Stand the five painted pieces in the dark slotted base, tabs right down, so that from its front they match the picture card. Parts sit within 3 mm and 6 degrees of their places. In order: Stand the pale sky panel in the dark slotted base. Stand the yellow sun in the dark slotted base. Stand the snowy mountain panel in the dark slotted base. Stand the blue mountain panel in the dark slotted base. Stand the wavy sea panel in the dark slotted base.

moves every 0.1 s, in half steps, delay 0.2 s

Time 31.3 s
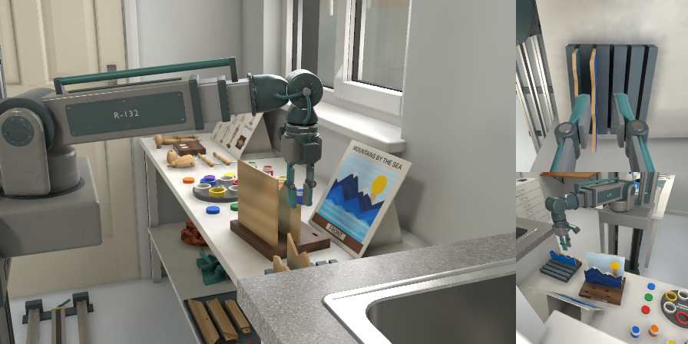C516 R523593506500600501593500535022e498538506

R511564429
R506554459498502499500
R504534483
hold
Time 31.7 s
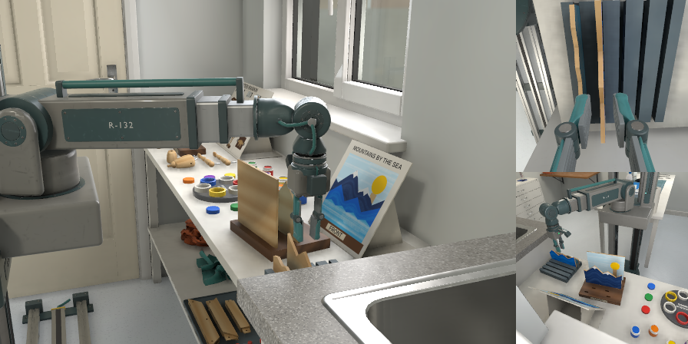C516 R525604490499600501595500532022e500546492

hold
hold
hold
R499524502
R501548502
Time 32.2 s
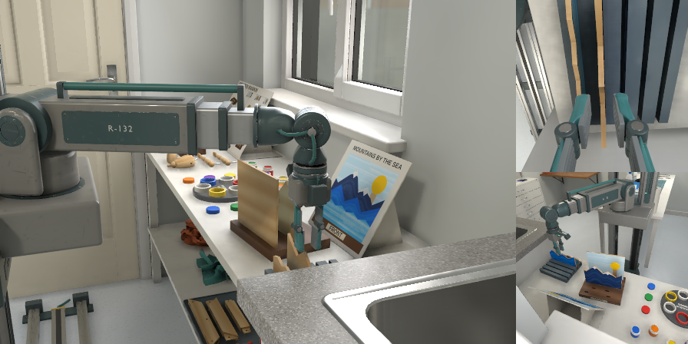C516 R525607489500600500595500532022e500550491

R500558500
R500548500
R500528500
hold
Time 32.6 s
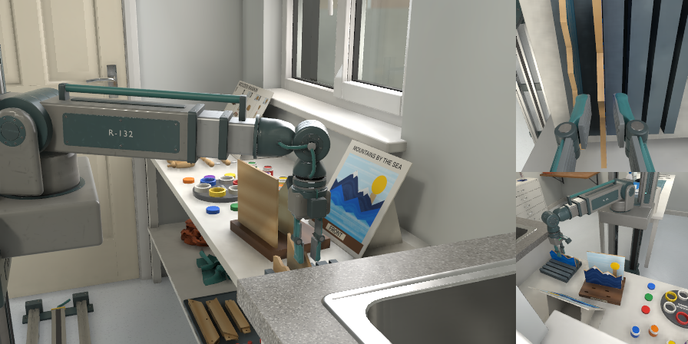C516 R525614489500600500595500532022e500555491

hold
R500500500500500500478
hold
hold
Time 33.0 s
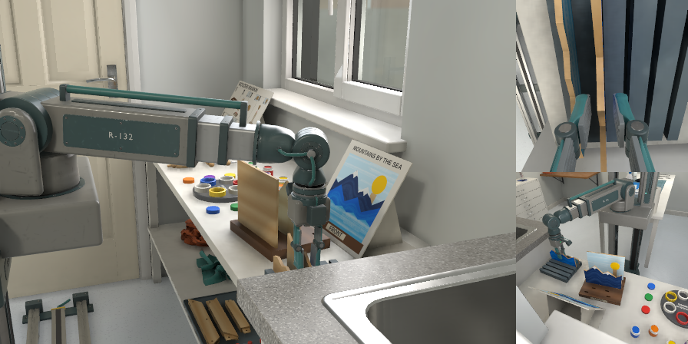C516 R525617489500600500595500532022e500558491

hold
hold
hold
hold
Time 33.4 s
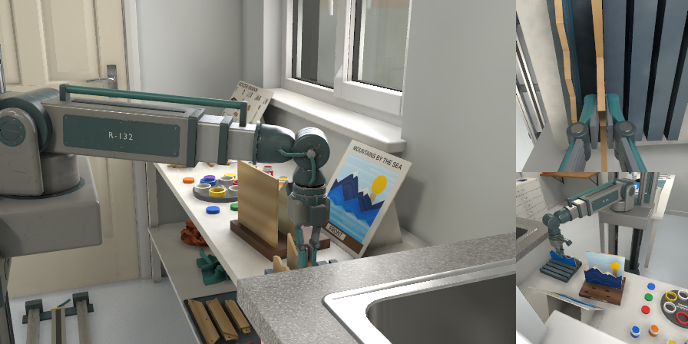C516 R525617489500600500595500532005e500558491

hold
R500474500
R500444500
R501406504
R504384509
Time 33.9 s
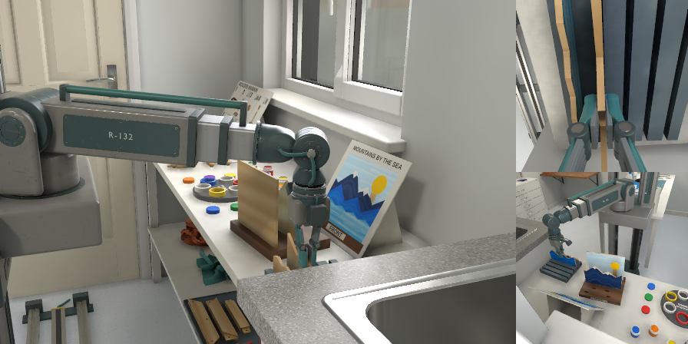C516 R525616489500600500595500532005e500557491

R513376528
R523380548500498500500
R532396574501496502500
R537414594502494501500
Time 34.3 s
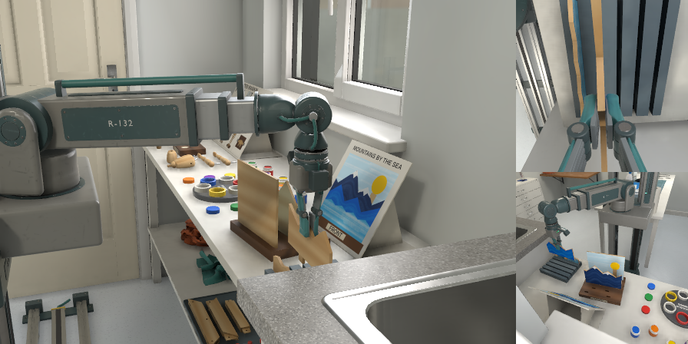C516 R526597490500600500595500532005e501542492

R537436612502492501500
R532456624502492499500
R524474632500492500500
R515488637500492500500
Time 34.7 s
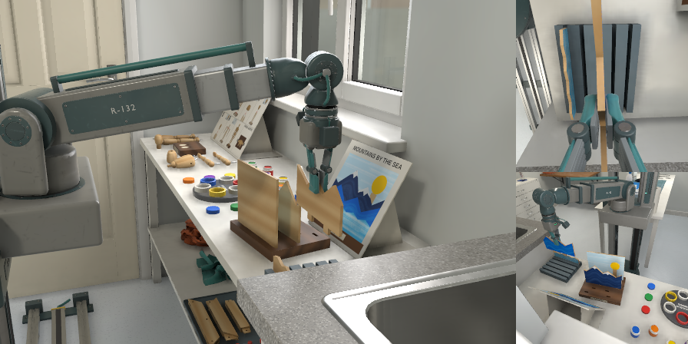C516 R532581505500600500594500535005e508529504

R505500637502490499500
R494512636502490499500
R481522633502492499500
R470530632502492499500
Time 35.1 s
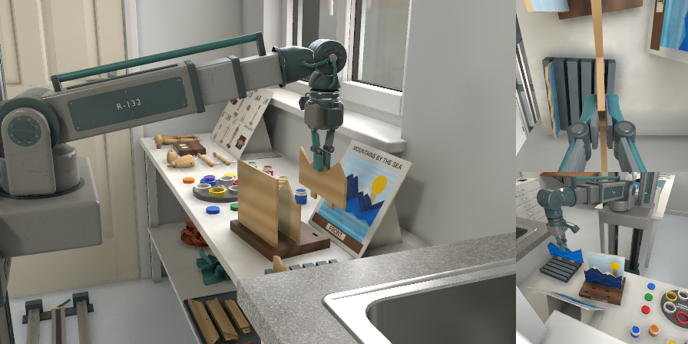C516 R535578526500600499592500539005e511526524

R460540626502492499500
R453548620502492499500
R448560611500492500500
R447572598501494502500
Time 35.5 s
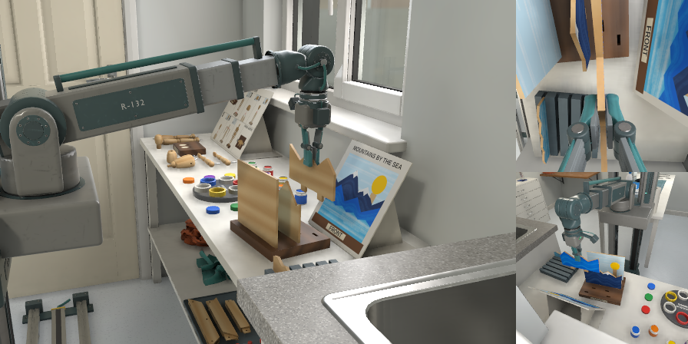C516 R531583552500600500590500544005e508530543

R458594571
R474610542502498501500
R488600518502498499500
R495576505
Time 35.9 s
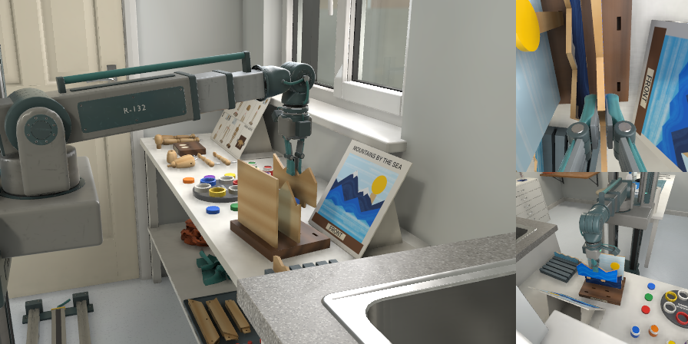C516 R522595570500600499588500548005e501540558

R498540501
R500518500
hold
hold
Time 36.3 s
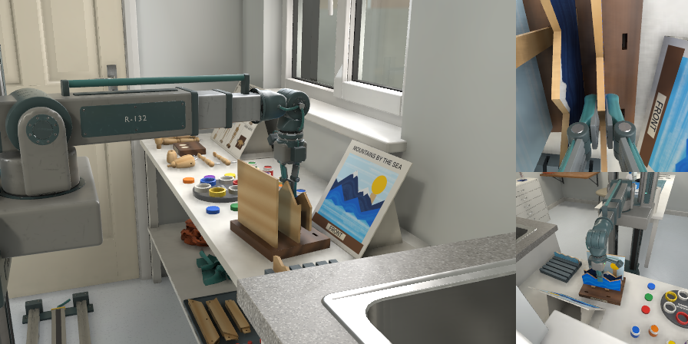C516 R521610572500600500587500549005e499553560

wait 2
R499502498
R499506498
R500510500
R500514500
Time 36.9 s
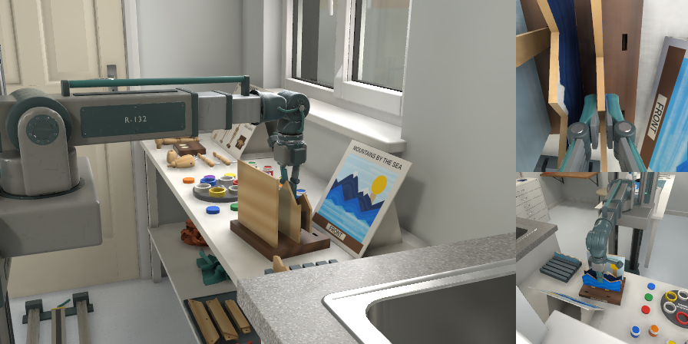C516 R521611572500600500587500549005e499553560

R500514500
R500514500
R500512500
R500512500
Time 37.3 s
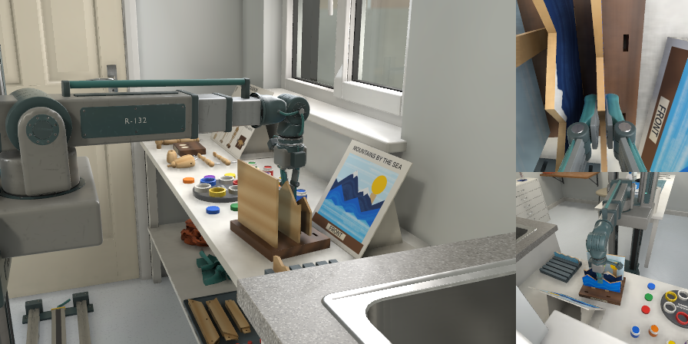C516 R521613572500600500587500549005e499555560

R500512500
R500512500
hold
hold
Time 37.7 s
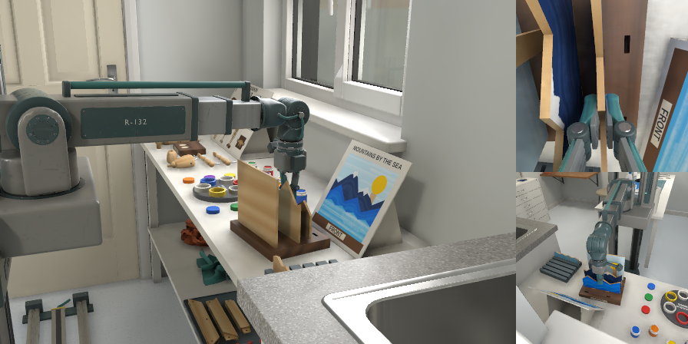C516 R521615572500600500587500549005e499557560

hold
R500502500500500500510
R500502500500500500507
hold
hold
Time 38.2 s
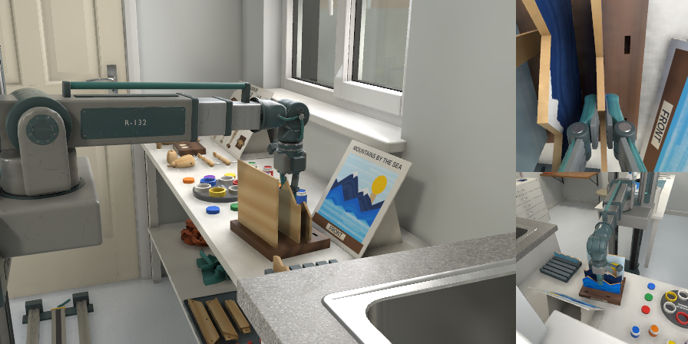C516 R521616572500600500587500549005e499557560

hold
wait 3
R500474500
R500444500
R500408500
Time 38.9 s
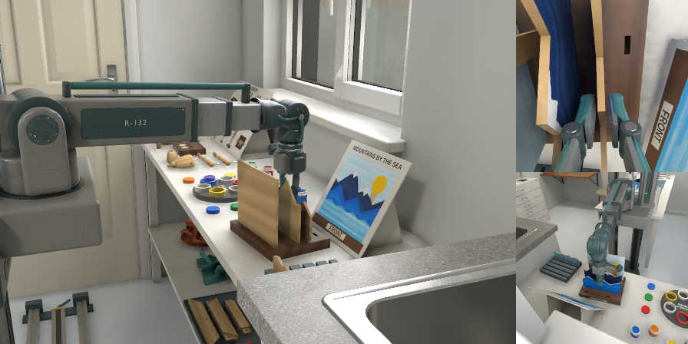C516 R521616572500600500587500549013e499558560

R500386500
R499372498
R499372490501500502509
R499394457501502502500
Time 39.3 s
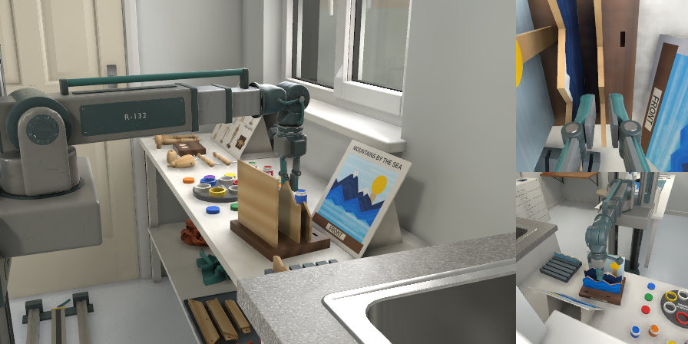C516 R521603572500600500587500549013e499546560

R497426418500506500500
R497462385500508500500
R495488371500508500500
R494508367498508501500
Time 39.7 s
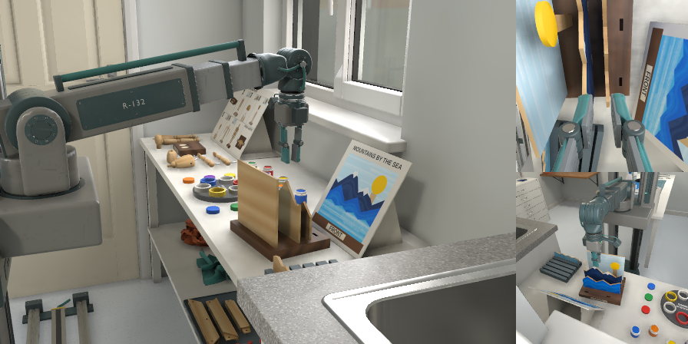C516 R521583566500600500588500547022e499530554

R494518367498508501500
R495526369498508501500
R495532369500508500500
R495538371500508500500
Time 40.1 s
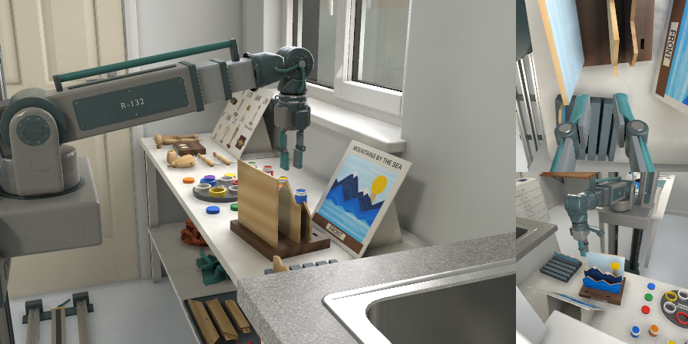C516 R520583543500600500590500543022e497530535

R496544373498508501500
R496550375498508499500
R497554377498508499500
R496562381498506499500
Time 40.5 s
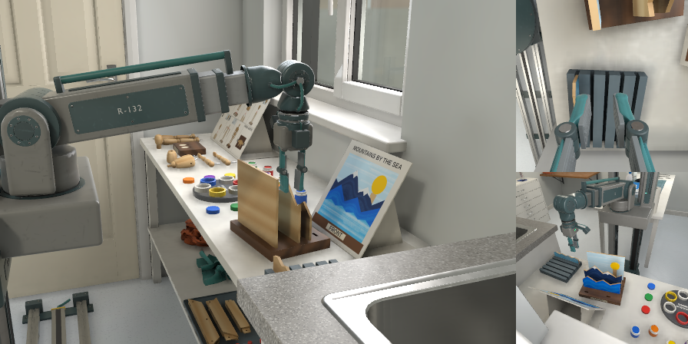C516 R519588523500600501592500539022e495536515

R496570387498506501500
R496582398498506501500
R496590412498506501500
R497582439
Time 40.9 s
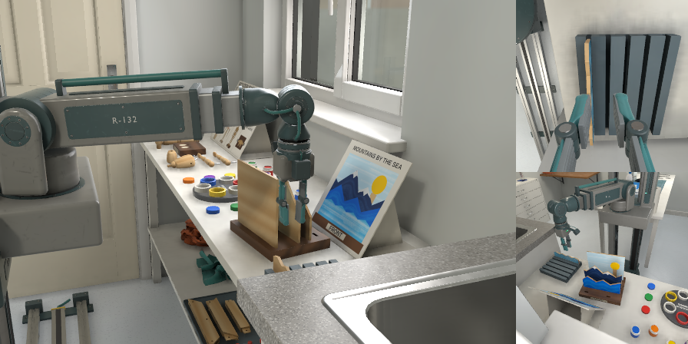C516 R518598501500600501594500535022e493544499

R499566465
R501538487
hold
R500504500
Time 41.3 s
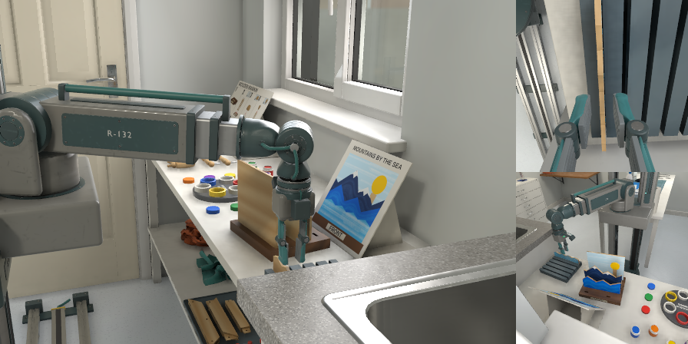C516 R518614487500600500595500532022e493556489

hold
hold
R500526500
R500550500
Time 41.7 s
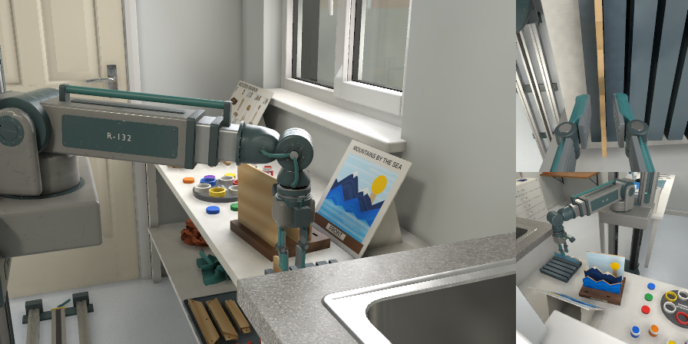C516 R518617486500600500595500532022e493558489

R500560500
R500548500
R500528500
hold
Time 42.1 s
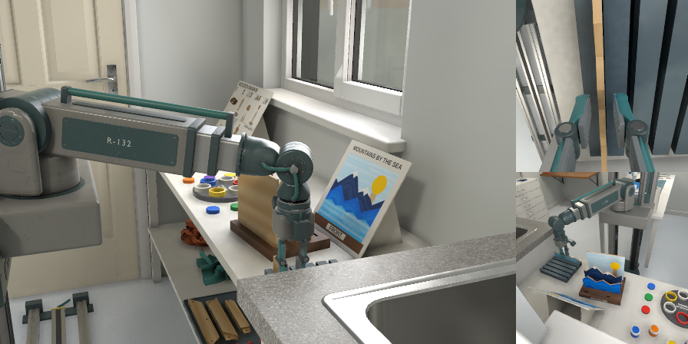C516 R518623486500600500595500532022e493563489

hold
R498500501500500500478
hold
hold
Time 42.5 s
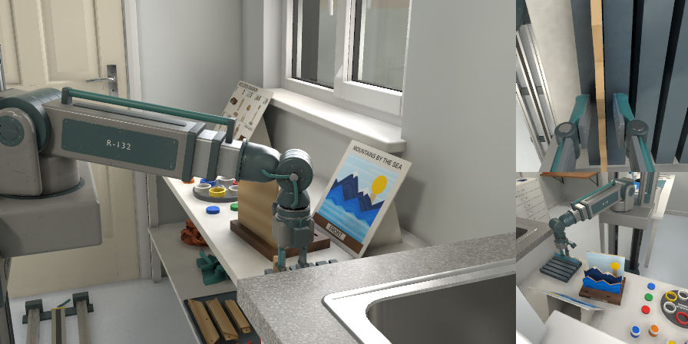C516 R518627486500600500595500532022e493566489

hold
hold
hold
hold
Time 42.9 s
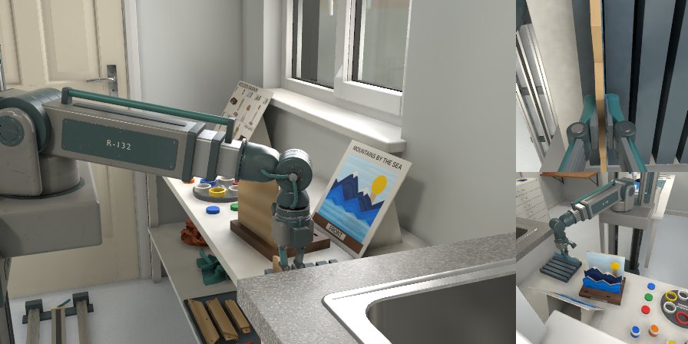C516 R518627486500600500595500532005e493566489

hold
R500474500
R500446500
R503410503
R506390509
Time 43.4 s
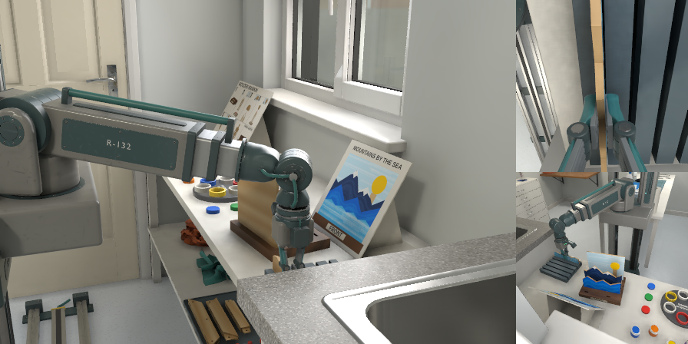C516 R518626486500600500595500532005e493565489

R519386532500498500500
R530396558
R541414586500494500500
R545428602500494500500
